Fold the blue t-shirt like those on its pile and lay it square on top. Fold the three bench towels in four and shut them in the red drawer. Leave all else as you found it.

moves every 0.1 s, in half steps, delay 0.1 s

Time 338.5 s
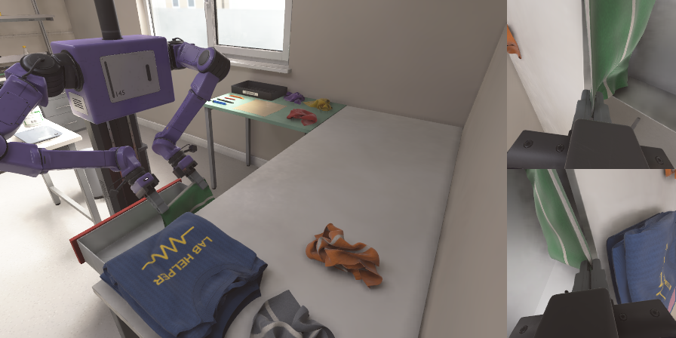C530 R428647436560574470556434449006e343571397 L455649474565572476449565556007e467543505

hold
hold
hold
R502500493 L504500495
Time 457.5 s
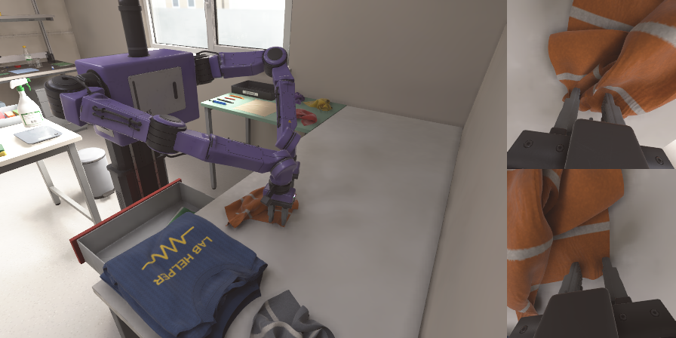C530 R521656434500600500594500465033e443573426 L531654473500600500403500526035e522546537

hold
hold
hold
R500502500500500500495 L500500500500500500493
hold
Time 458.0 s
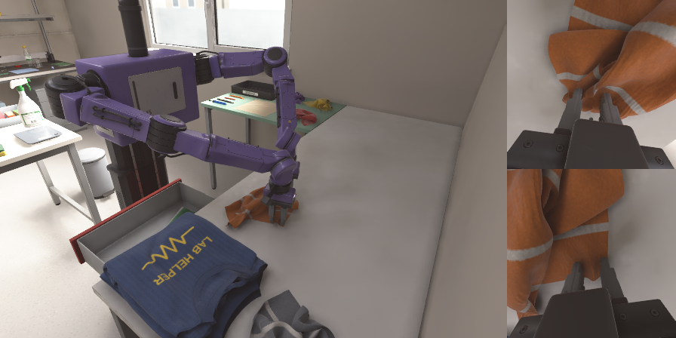C530 R521656434500600500594500465022e443573426 L531654473500600500403500526022e522546537

hold
hold
R500502500500500500493 L502500499500500500495
hold
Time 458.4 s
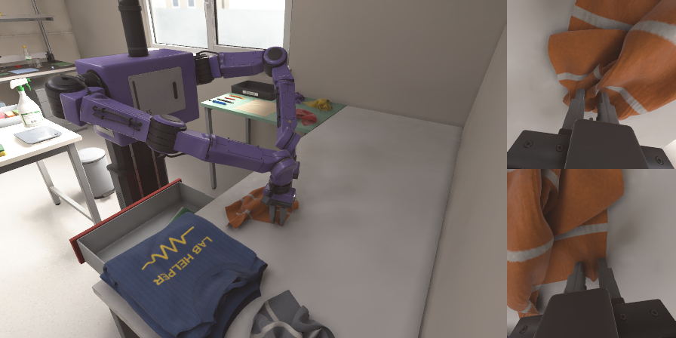C530 R522656435500600500594500465016e443573426 L531654473500600500403500526017e522546537

hold
L500500500
R499502498502500499495 L500500500500500500494
hold
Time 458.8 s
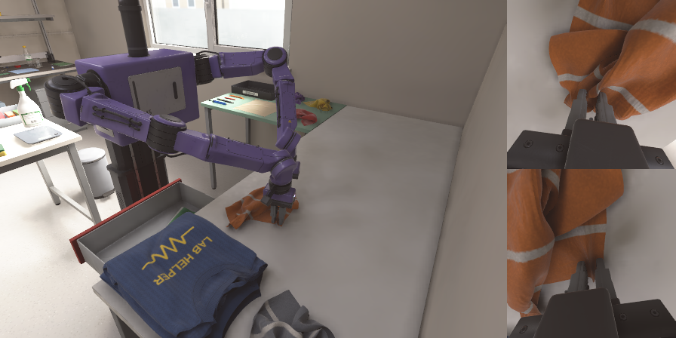C530 R521656435500600500594500465011e443573426 L531654473500600500403500526013e522546537

hold
hold
hold
R500502500498500501497 L500500500500500500495
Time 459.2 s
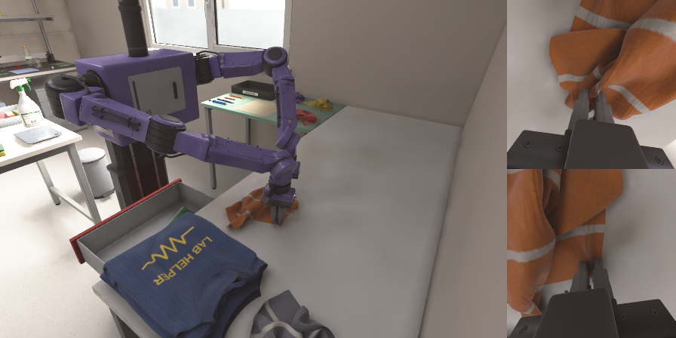C530 R521656434500600500594500465011e443573425 L531654473500600500403500526013e522546537

hold
hold
hold
R500502500500500500495 L500500500500500500495
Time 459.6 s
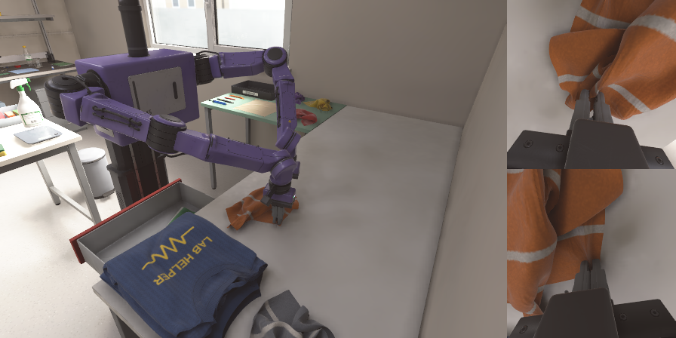C530 R521656434500600500594500465006e443573426 L531654473500600500403500526010e522546537

hold
hold
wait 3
L497490500500502500500
L494480502
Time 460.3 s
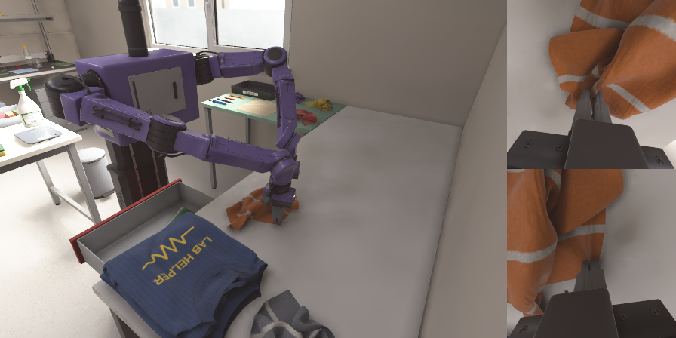C530 R522656434500600500594500465003e443573426 L531654473500600500404500526007e522546537

L488464504500504500500e499484518
L482458506501506502500
L475458510500506500500
L464466515500506500500
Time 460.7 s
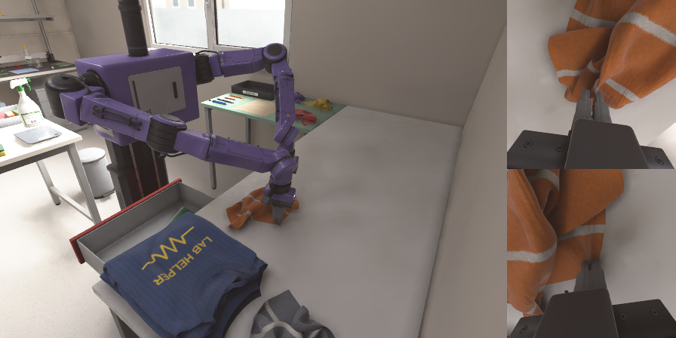C530 R522656434500600500594500465003e443573427 L528647474500600500404500529007e522542541

L452474520
L443478524501504502500
L435484527501504502500e495482526
L432490530e496490524
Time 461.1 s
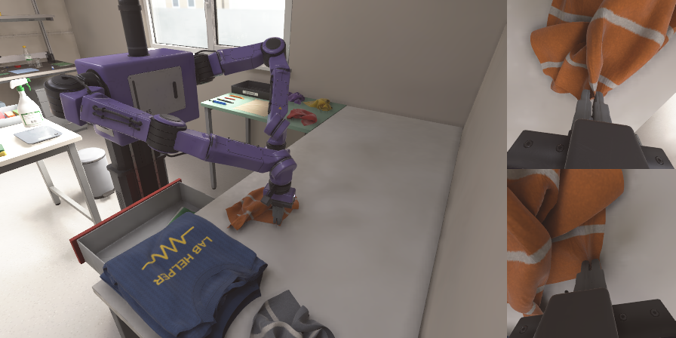C530 R522656434500600500594500465003e443573427 L518642478500600500405500532007e521538545

L432496530500504500500e496494518
L436500529e497492515
L440512527e499500506
L443522524501502502500e503506500
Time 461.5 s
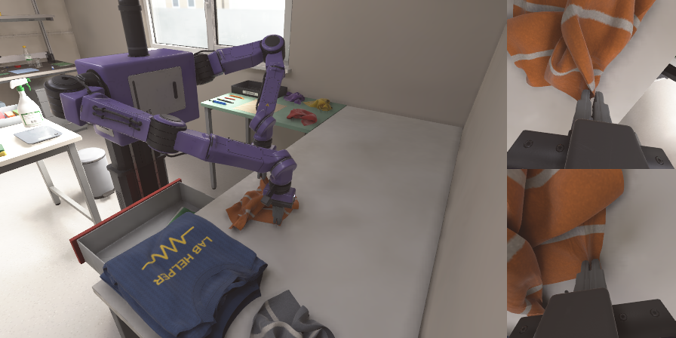C530 R521656434500600500594500465003e443573426 L507642483501600500406501533007e520536548

L449530522
L455534520501502502500
L465530514
L475524510500502500500
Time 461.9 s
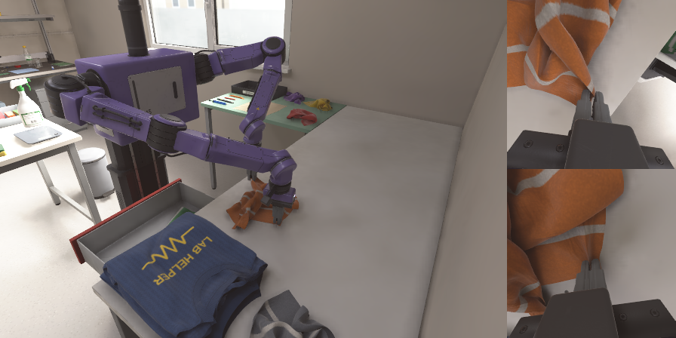C530 R522656434500600500594500465003e443573427 L498648487500600501406500534007e521539546

L486514505
hold
hold
hold
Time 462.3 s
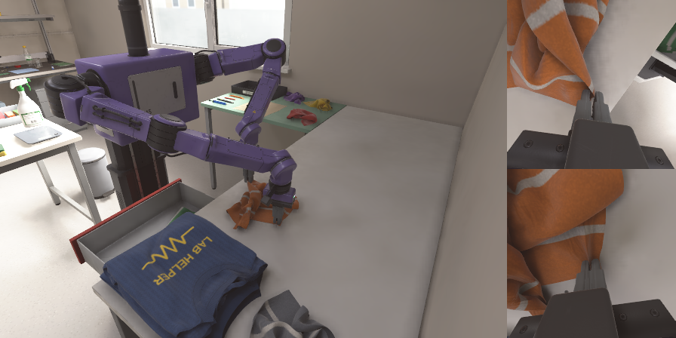C530 R522656434500600500594500465003e443573427 L497650487500600500406500535007e521540545

hold
L489504506
L477510510
L471512512
L477510510500500500510
L486504505
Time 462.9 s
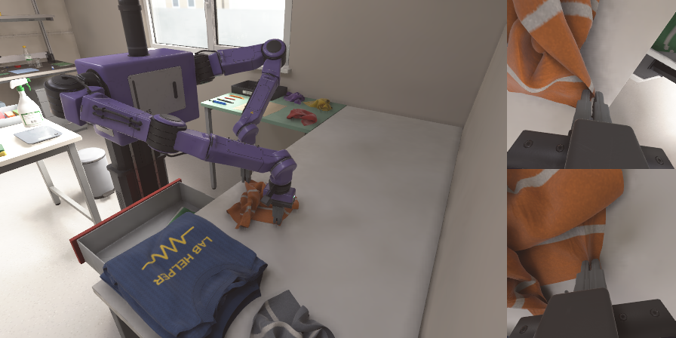C530 R522656434500600500594500465003e443573427 L493651489500600500406500535009e521540544

L492498503500500500510
L498492501
L504482502500498500506e498492517
L519454505500494500500e492476542
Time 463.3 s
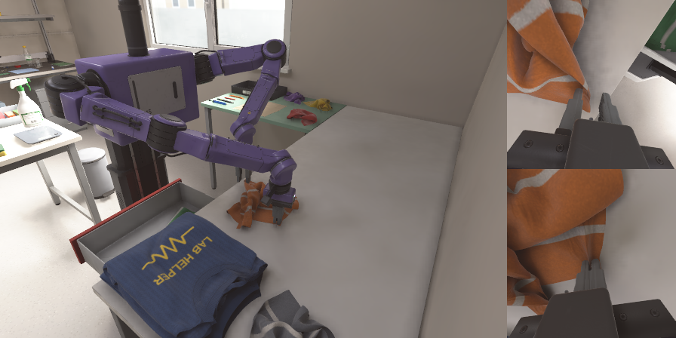C530 R522656434500600500594500465003e443573427 L492651490500600500406500534034e521540545

L533430507500492500503e485466559
L546432504500490500500
L556452500500488500500
L571474493500486500500
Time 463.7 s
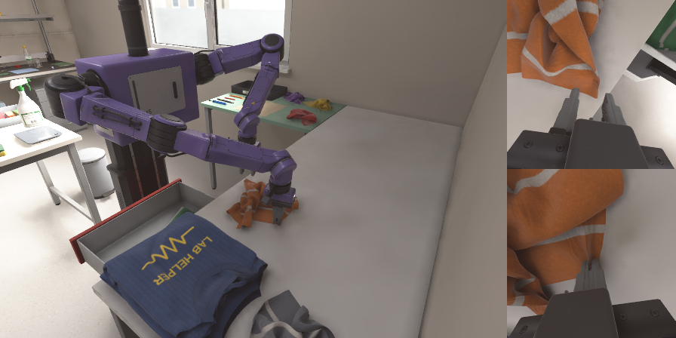C530 R521656435500600500594500465003e443573427 L498640491500600500405500530037e519534555

L583484483500484500500
L589492474500484500500e501502494
L588496467500484500500e505506484
L581504460502484499500e509510465
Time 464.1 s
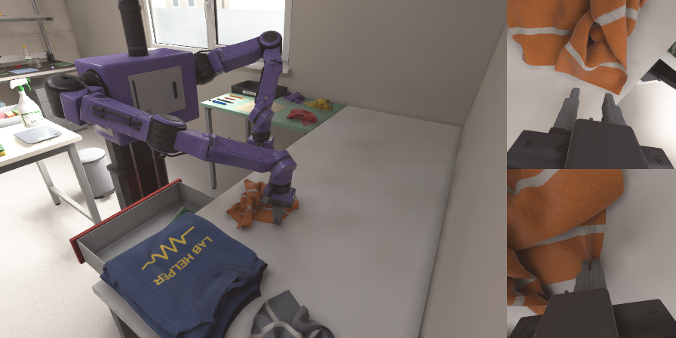C530 R522656435500600500594500465003e443573426 L512637488500600500402500520037e518534555

L574510455502486499500
L561520455500490500500
L553526461500492500500
L541524471499494498500
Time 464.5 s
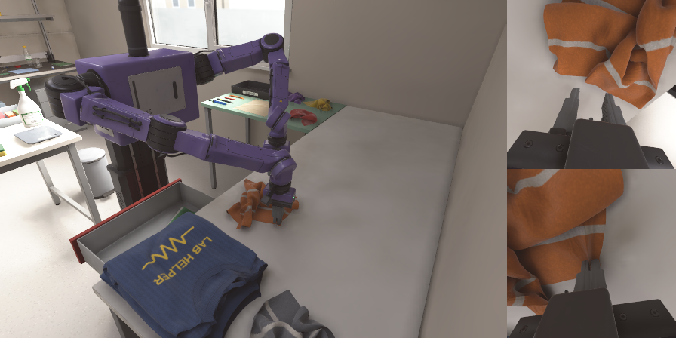C530 R522656434500600500594500465003e443573426 L525640480500600501401500513037e520536547

L531520478499494498500
L516512488
hold
L502500499
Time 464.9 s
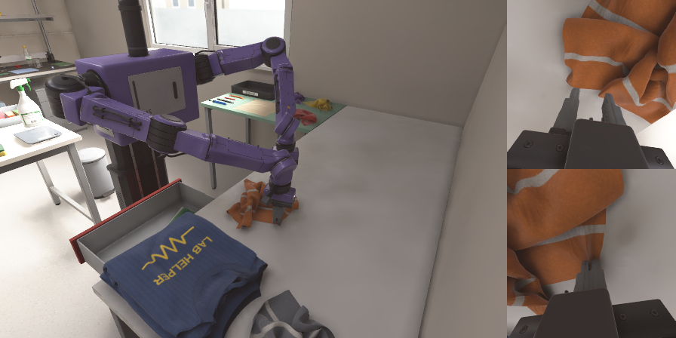C530 R522656435500600500594500465003e443573426 L530643477500600501400500509037e521538543

hold
hold
L502508496
L504516492500502500500
L507526487
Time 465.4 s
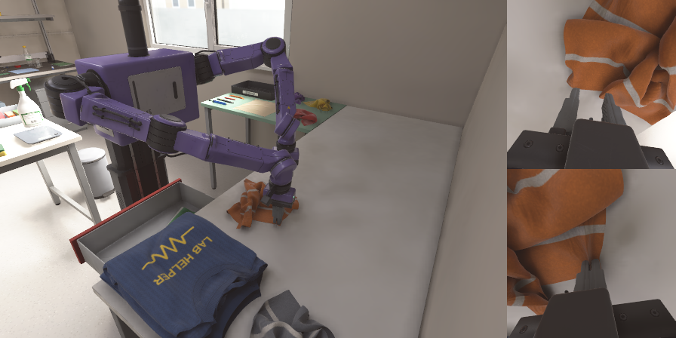C530 R521656435500600500594500465003e443573426 L530643476500600500400500509037e521539542

L509534483500504500500e504524476
L509538483500504500500e504528476
L509540485500506500500e504530479
L507536489
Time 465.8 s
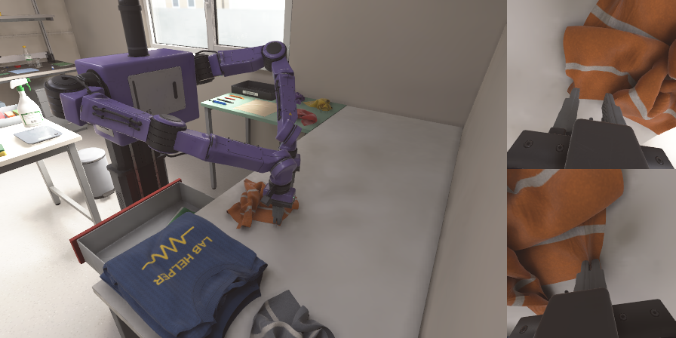C530 R522656434500600500594500465003e443573426 L531649474500600501401500512037e522543538

L508532494500504500500
L505526496
L504522499
L503514500
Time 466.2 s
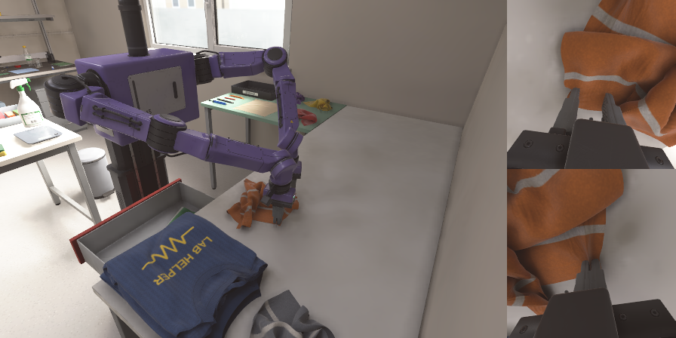C530 R522656435500600500594500465003e443573427 L533655472500600501401500514037e522547535

L503508500
L500504500500502500500
L500504500500502500497
L500504500500500500490
